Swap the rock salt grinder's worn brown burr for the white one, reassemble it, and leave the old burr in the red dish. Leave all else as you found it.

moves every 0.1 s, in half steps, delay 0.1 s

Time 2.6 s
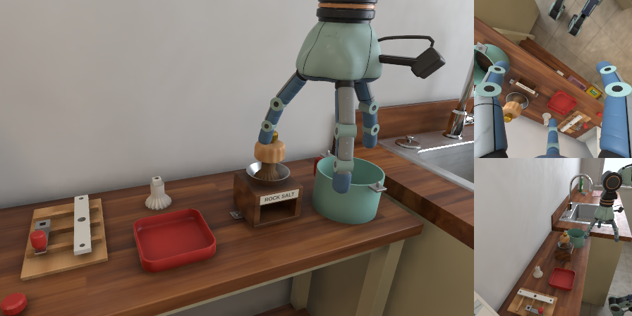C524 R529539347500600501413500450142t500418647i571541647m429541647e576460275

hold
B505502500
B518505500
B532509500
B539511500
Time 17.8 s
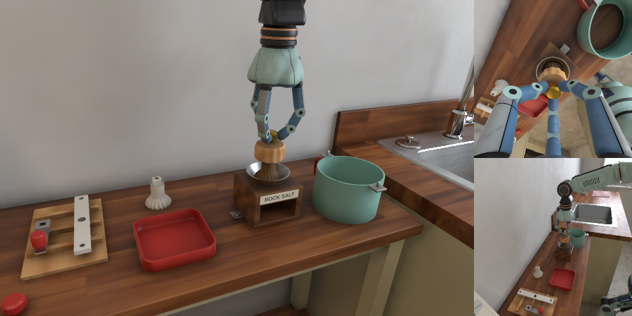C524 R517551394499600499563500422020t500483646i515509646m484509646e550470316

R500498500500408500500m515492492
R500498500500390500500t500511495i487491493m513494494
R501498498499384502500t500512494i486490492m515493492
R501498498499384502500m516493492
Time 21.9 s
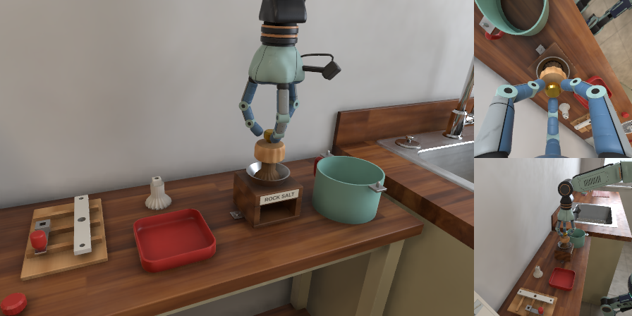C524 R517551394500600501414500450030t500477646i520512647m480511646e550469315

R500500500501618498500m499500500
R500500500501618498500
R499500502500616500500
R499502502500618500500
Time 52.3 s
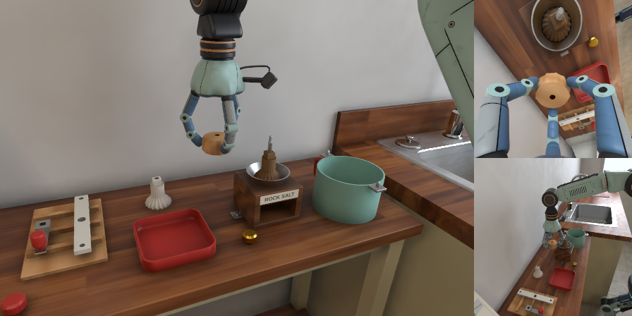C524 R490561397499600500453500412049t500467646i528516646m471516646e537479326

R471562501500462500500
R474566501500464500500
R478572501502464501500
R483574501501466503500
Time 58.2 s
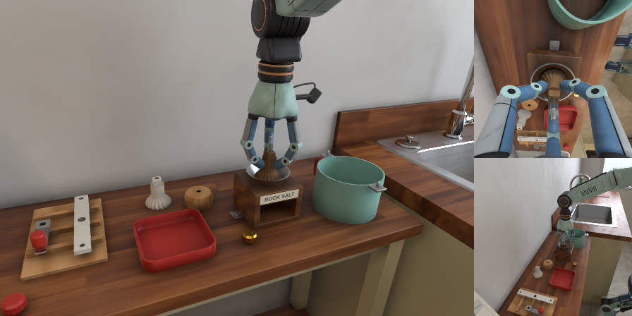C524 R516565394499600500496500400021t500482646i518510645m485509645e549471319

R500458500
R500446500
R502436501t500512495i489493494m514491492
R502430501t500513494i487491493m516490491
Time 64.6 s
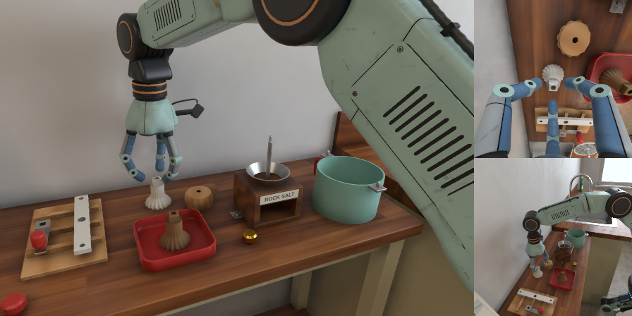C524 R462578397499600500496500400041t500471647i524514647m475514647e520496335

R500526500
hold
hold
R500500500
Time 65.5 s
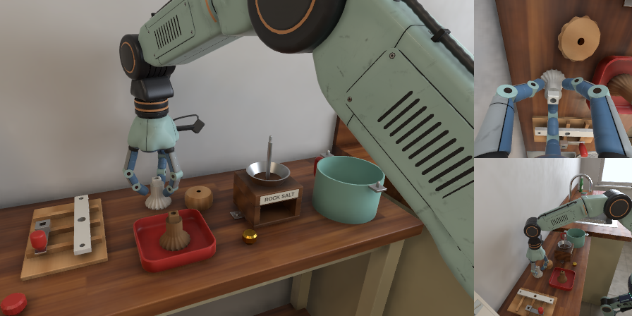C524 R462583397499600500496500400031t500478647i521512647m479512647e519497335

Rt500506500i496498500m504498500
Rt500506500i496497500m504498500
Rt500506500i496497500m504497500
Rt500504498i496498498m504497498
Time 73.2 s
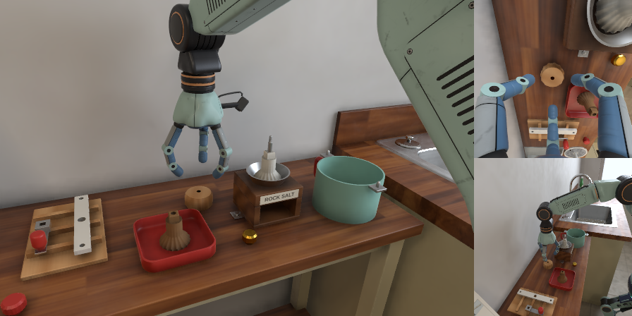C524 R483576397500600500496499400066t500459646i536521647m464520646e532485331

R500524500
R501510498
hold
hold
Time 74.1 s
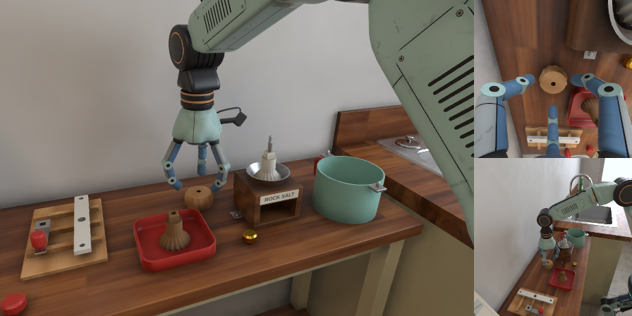C524 R483581397499600500496500400066t500459646i536521647m464520646e531486332

R500542500
R500534500
R500522500
hold
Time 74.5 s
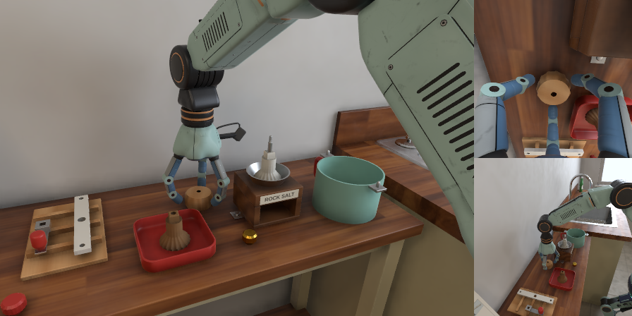C524 R482588397499600500496500400066t500459646i536521647m464520646e529488334

R500504500
hold
R500500500
Rt500505500i496498500m504498500
hold
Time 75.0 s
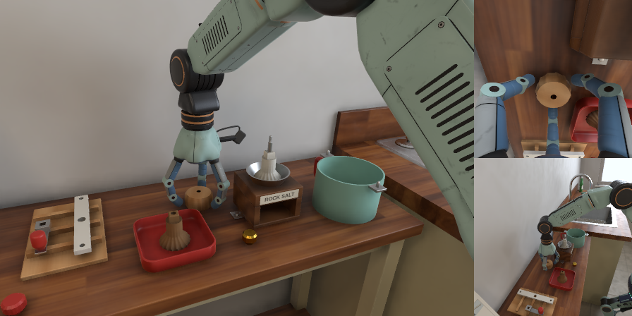C524 R482588397499600500496500400065t500460646i535520647m465520646e529489334

Rt500505500i496498500m504498500
Rt500505500i496497500m504498500
Rt500505500i496497500m504498500
Rt500505500i496497500m504498500
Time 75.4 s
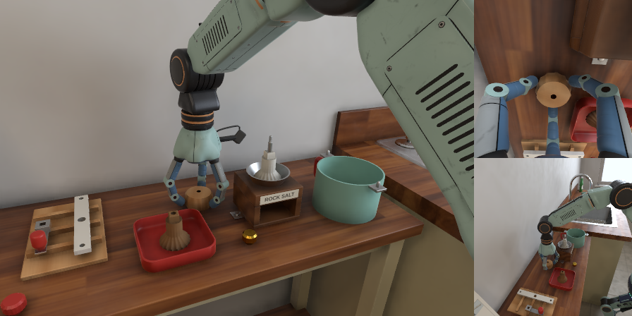C524 R482588397499600500496500400053t500466647i531518647m469518647e529488334

Rt500499500i500500499m504498500
Rt500505499i492496498m507496498
Rt500512496i484491494m515491494
Rt500518493i478487491m520488491
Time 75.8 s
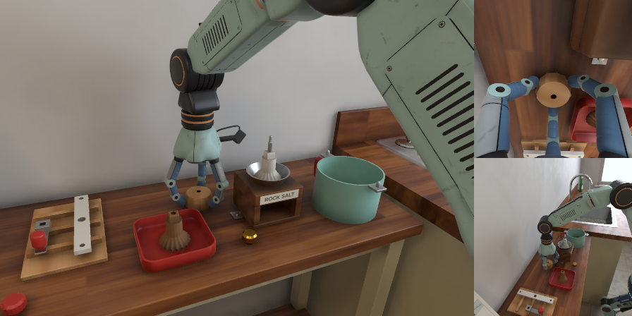C524 R482588397499600500496500400050t500467647i529517646m472517646e529488334

R500498500t500517494
R500488500
R500472500500502500500
R503450499500512500500
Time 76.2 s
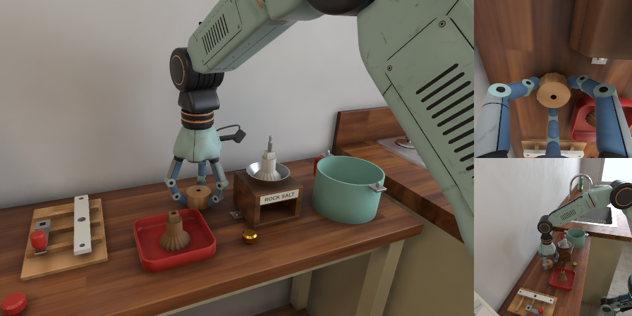C524 R482585397499600500496500400049t500468646i529516646m472517646e530488333

R507432500500524500500
R514424499500530500500
R520426498500534500500
R525430497500536500500
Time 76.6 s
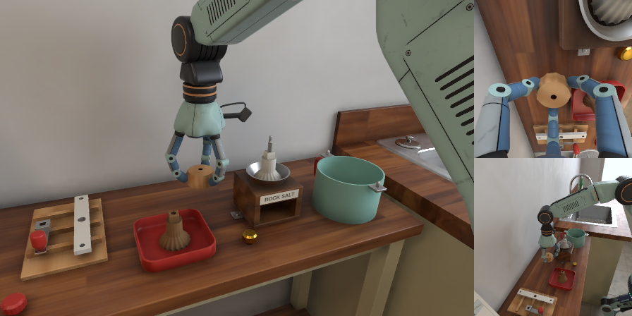C524 R485572397499600500478500403049t500468646i529516646m472517646e534482329

R528432496498534499500
R530438497498534499500
R532440498501536498500
R535444496501534498500
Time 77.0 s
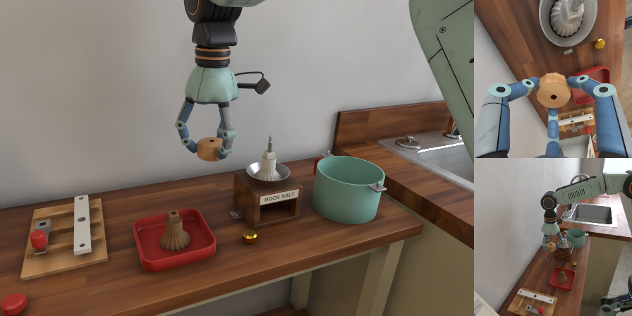C524 R492555396499600501449500414049t500468646i529516646m472517646e539477324

R540446496498534499500
R544448496498534499500
R547450496500534500500
R552454494500534500500
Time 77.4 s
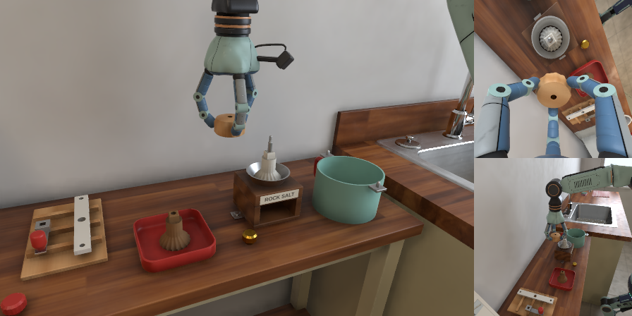C524 R502544395499600501428500430049t500468646i529516646m472517646e545472319

R557460495500534500500
R557478495498530499500
R552500494499524497500
R534524497501520498500
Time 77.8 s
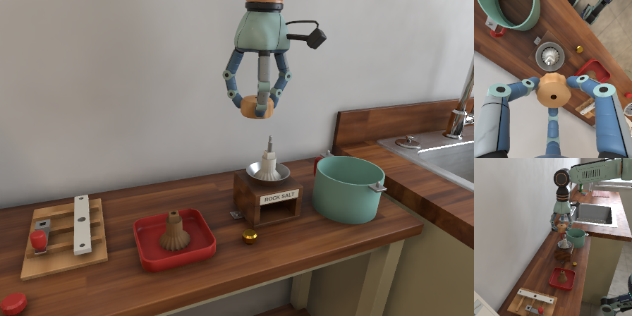C524 R514539394499600501414500449049t500468646i529516646m472517646e550469314

R518542497500516500500m518487492
R507538500498510499500
R502526501
R500512500
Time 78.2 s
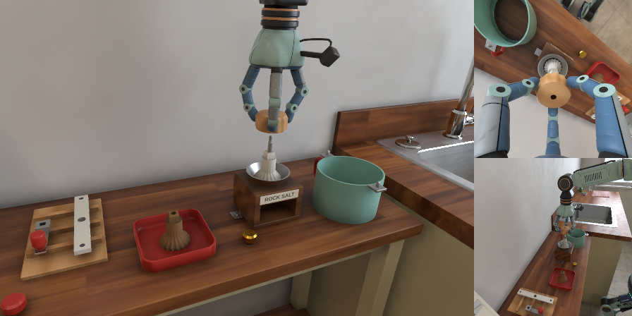C524 R517546394500600500410500456049t500468646i529517646m472516646e550469315

hold
hold
hold
hold
R500504500500508500500
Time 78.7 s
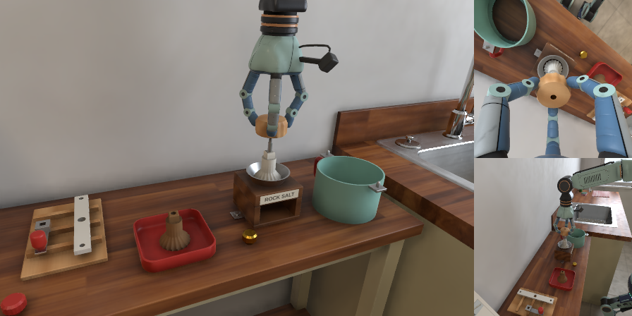C524 R517547394500600500410500456049t500468646i529517646m472516646e550469315

R500508500502516501500
R500510500500518500500
R502510501500516500500
R502510501500510500500
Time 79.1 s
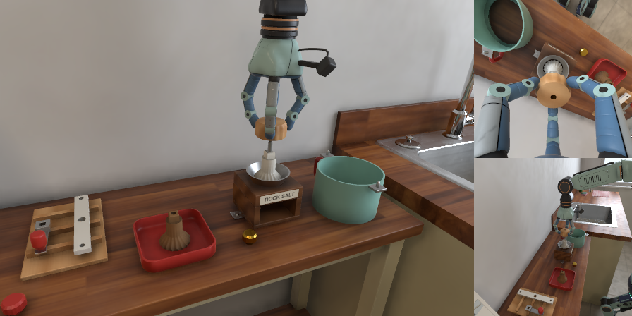C524 R517548394500600500406500466049t500468646i529517646m472516646e550469315

R500510500
R500510500
R500510500
R500510500i481487492
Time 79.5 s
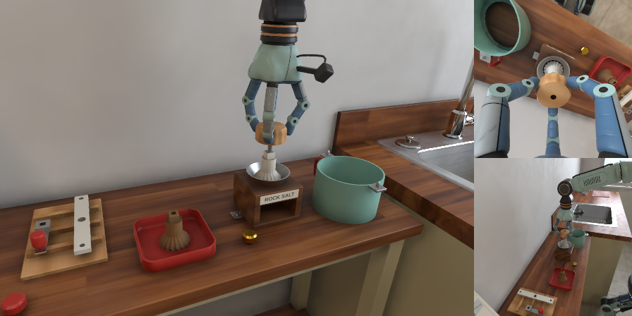C524 R517551394500600501405500469049t500468646i529517646m472516646e550469315

R500510500
R500510500
R500510500
R500510500
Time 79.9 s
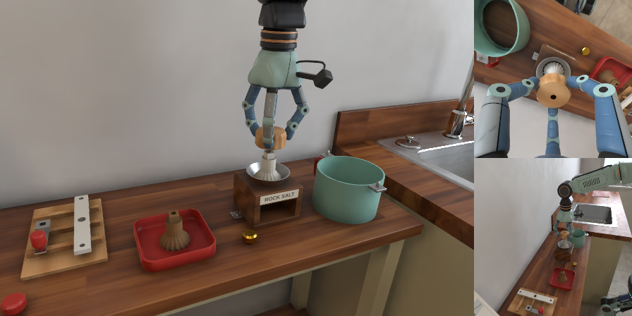C524 R517553394500600501405500468049t500468646i529516646m472516646e550470316

R500510500
R500510500
R500510500
R500510500
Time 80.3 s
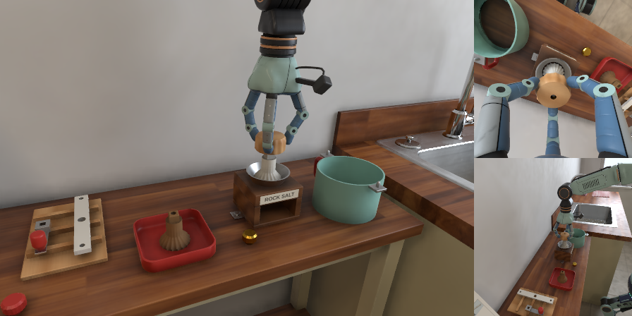C524 R517556394500600501405500468049t500468646i529516646m472516646e550470316

R500510500
R500510500
R500510500
R500510500
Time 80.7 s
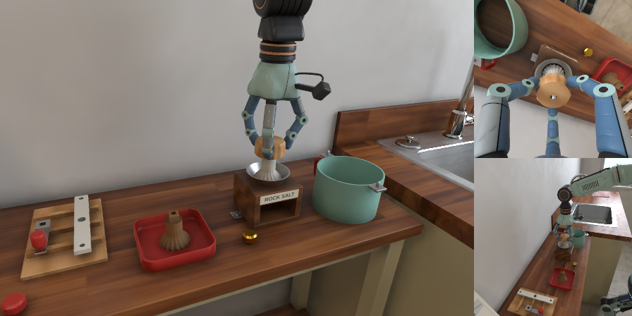C524 R517558394500600501405500468049t500468646i529516646m472516646e549470317

R500508500
R500504500
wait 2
Rt500508498i490493497m509494497
R500500500t500499500i499500500m501500500
Rt500498500i502501500m498501500
R500498500t500496500i503502500m497502500
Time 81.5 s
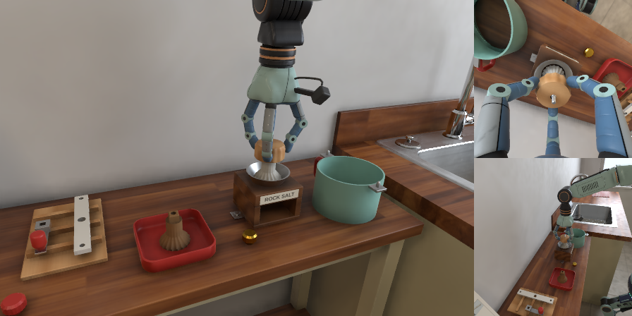C524 R517559394500600501405500468051t500466646i530517646m471517646e549470317

R500486500t500495500i505503500m495503500
R500468500t500495500
R499450497
R498440492i501501500
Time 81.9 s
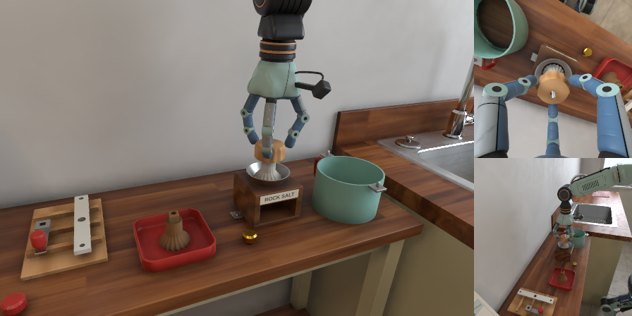C524 R517554394500600501405500468062t500461646i534519646m467519646e550469315

R491452476500498500500
R485474458
R479510438500498500500
R474538423500496500500
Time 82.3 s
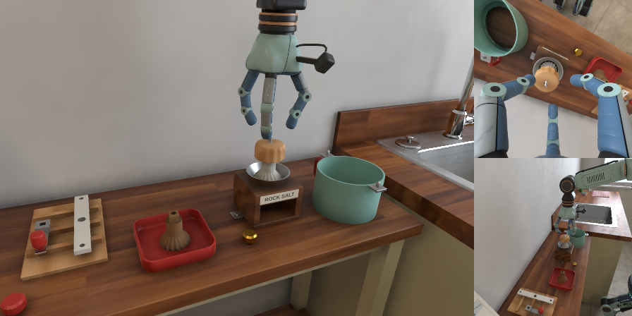C524 R514546387499600501405500468063t500460646i535520646m466520646e552466308

R476562427500496500500
R479580441500496500500
R484592453498496499500
R489592468497496501500
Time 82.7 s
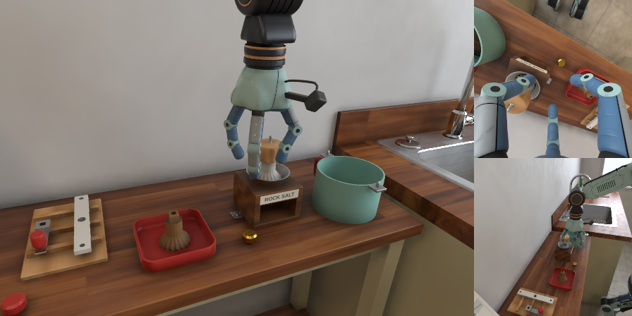C524 R509564371500600501407501464063t500460646i535520646m466520646e552465304

R495584481
R498568492500498500500
R499546497
R500526500
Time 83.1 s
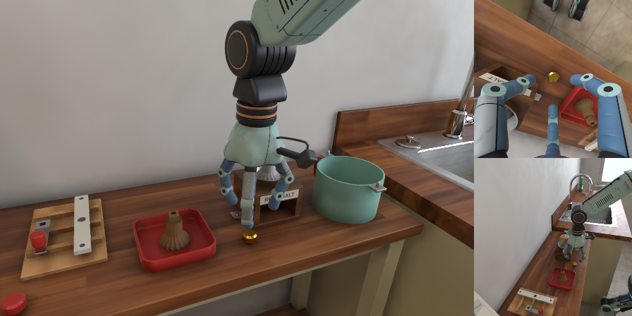C524 R508578369500600500407500463063t500460646i535520646m466520646e548467309

hold
R500502500
hold
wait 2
R501510498t500505500i496498500m504498500
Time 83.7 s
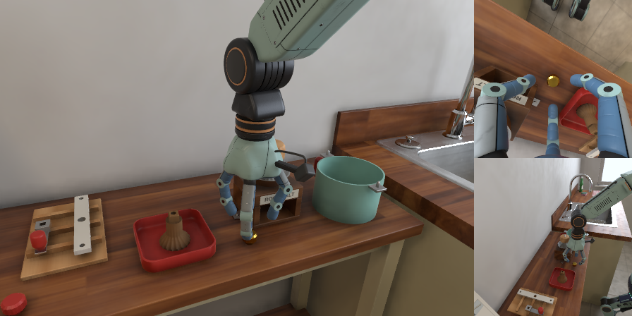C524 R508580369500600501407500463063t500460646i535520646m466520646e548467310

R501520498
R500528500t500505500i496498500
R500532500t500505500i496498500m503498500
R501528498i496498500m503498500
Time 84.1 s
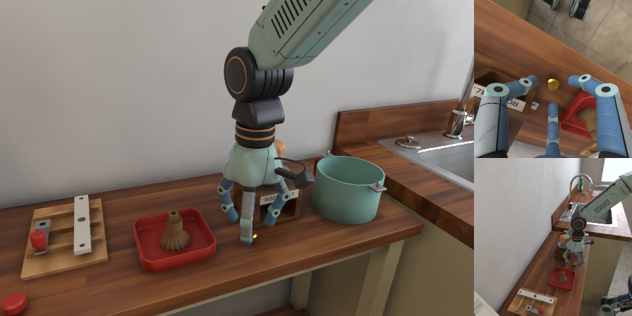C524 R508586368500600501407500463053t500466646i530518646m470518646e546469312

R501518498t500503499i495497499m505497499
R500508500t500501500i498499500m502499500
Rt500506498i494496498m506496498
Rt500499501i501500501m499501501
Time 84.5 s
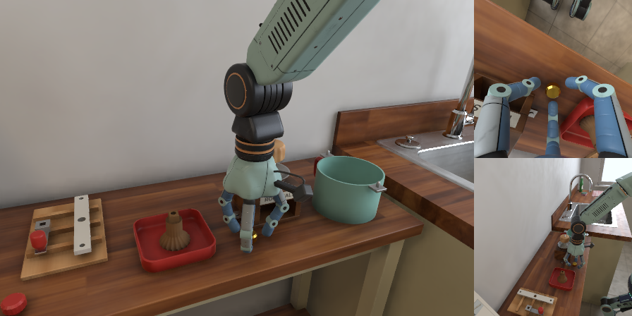C524 R508589368500600501407500463046t500469646i527516646m473516646e546470313

Rt500499501m499501501
Rt500502501i498499501m502499501
hold
Rt500505500i496498500
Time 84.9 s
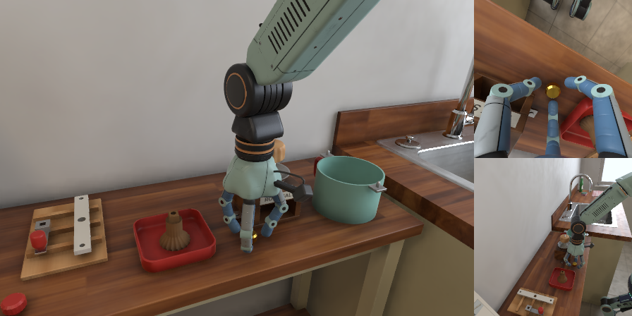C524 R508589368500600501407500463040t500472646i524514647m476514646e546470313

Rt500505500i496498500m504498500
Rt500505500i496498500m503498500
R500502500t500505500i496498500m503498500
Rt500505500i496498500m504498500
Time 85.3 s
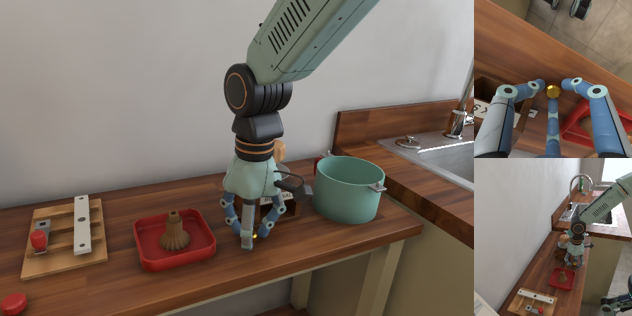C524 R508589368500600501407500463029t500479647i520511647m480512646e546470313

R500500500t500505500i496498500m503498500
Rt500505500i496497500m504498500
Rt500505500i496497500m504498500
Rt500500499i500499500m501499500
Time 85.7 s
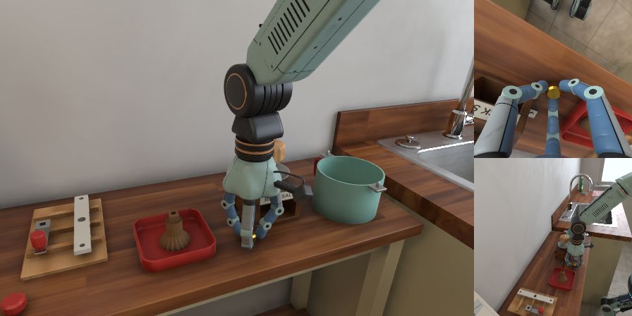C524 R508589368500600501407500463022t500483647i517510647m482510647e546470313

Rt500505497i493496496m505497497
Rt500510495i487493493m511493494
Rt500514493i483490490m516491491
R500498500t500513494i484491491
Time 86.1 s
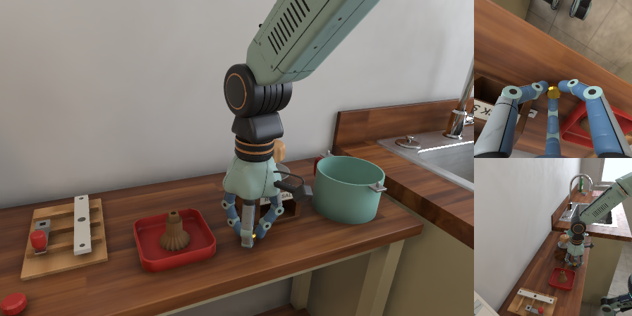C524 R508589368500600501407500463020t500484646i515509646m483510646e546470313

R500486500
R500470500500498500500
R499448502500488500500
R501428503500476500500
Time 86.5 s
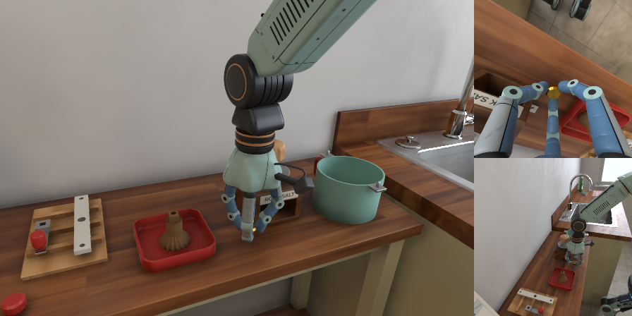C524 R508580368500600501410500457020t500484646i515510646m483510646e548468310

R502418504500470500500
R502414508500468500500
R503416511500464500500
R505422515499464502500
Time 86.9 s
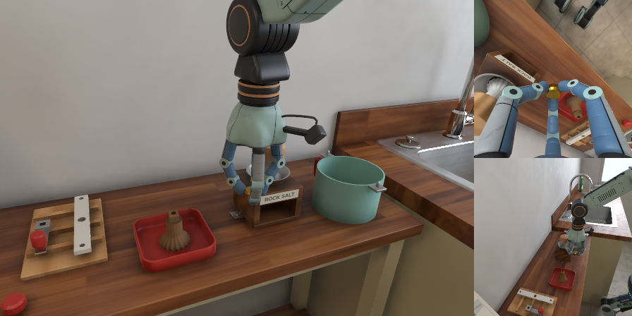C524 R509564370500600501422500438020t500484646i515510646m483510646e552465303

R505424519499464502500
R507426523500464500500
R509430528500464500500
R511434537498464499500i485490492
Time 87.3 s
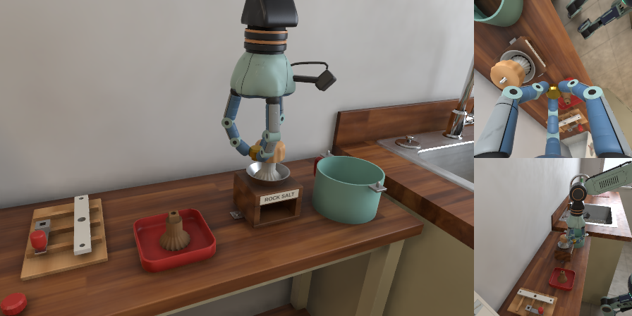C524 R510547375499600501442500419020t500484646i515510646m483510646e554464302

R516442551500466500500
R520454561500466500500
R520480563500468500500
R520510561500472500500
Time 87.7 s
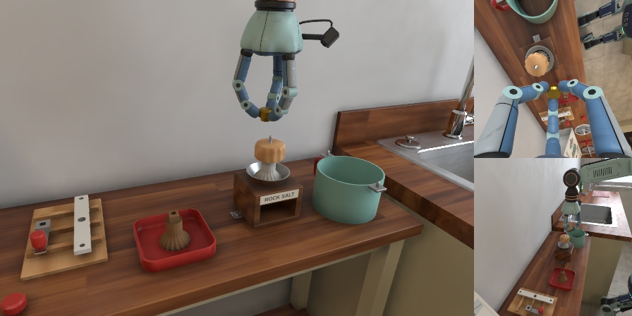C524 R514537387499600500465499406020t500484646i516509646m483510646e552466309

R515534544500478500500
R509546524501484498500
R504538509503490499500
R501526503
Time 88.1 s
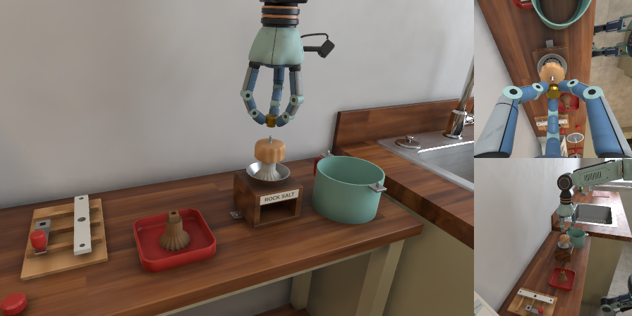C524 R517546394499600500478500403020t500484646i516509646m483510646e550469315

R500512500
hold
hold
hold
R500502500
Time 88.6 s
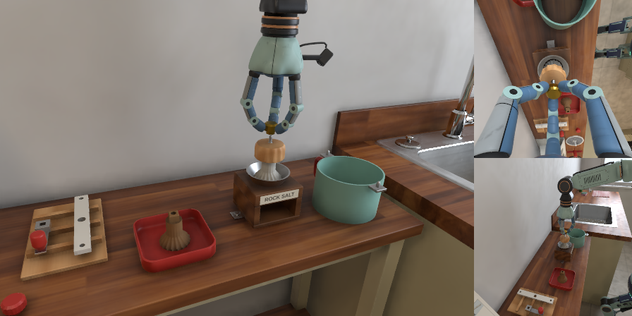C524 R517547394499600500478500403020t500484646i516509646m483510646e550469315

R500506500
R502508501
R502508501
R500508500
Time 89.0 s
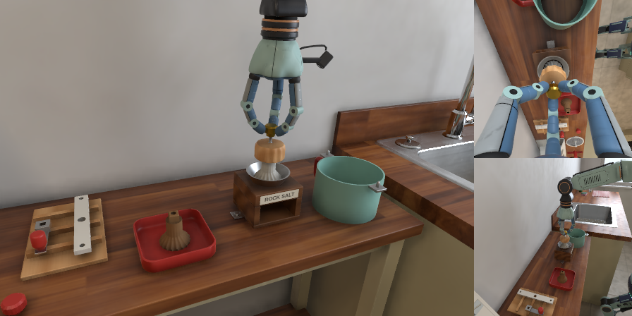C524 R517549394499600501478500403020t500484646i516509646m483510646e550469315

R498508499
R500508500
R500508500
R500506500
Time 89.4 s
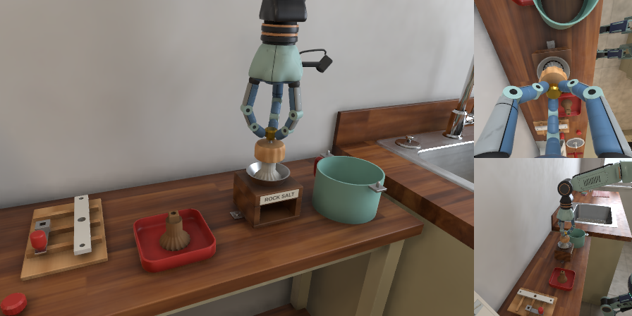C524 R517551394499600500477500403019t500484646i516509646m484510646e550469315

hold
hold
R498502499500532500500
R498502499500566500500
R500502500500590500500
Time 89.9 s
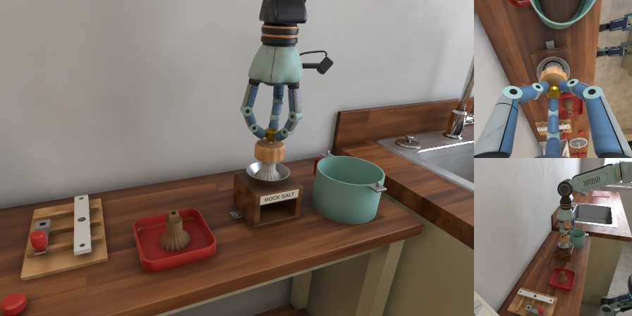C524 R517551394499600501455500410019t500484646i516508646m484510645e550469315

R500502500500610500500
R498502499500616500500
R497502501500618500500
R497502501501618498500t500512495i483492491m513490493
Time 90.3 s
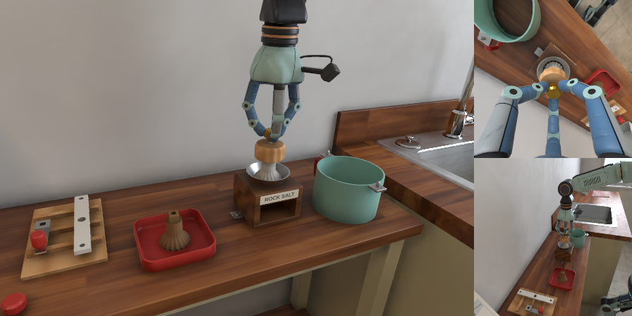C524 R517551394499600501403500476019t500483646i517508646m485510645e550469315

R499502502501618498500
R499502502500620500500
R499502502500620500500
R498502503500618500500
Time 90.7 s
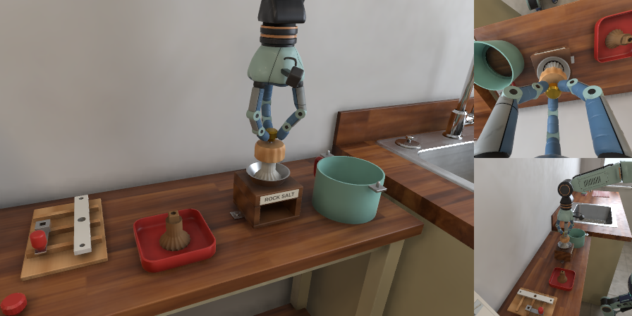C524 R517551394500600501420500560019t500483647i516508646m484509645e550469315

R500502504501618498500
R501502503501618498500
R501502503501620498500
R501502503500620500500
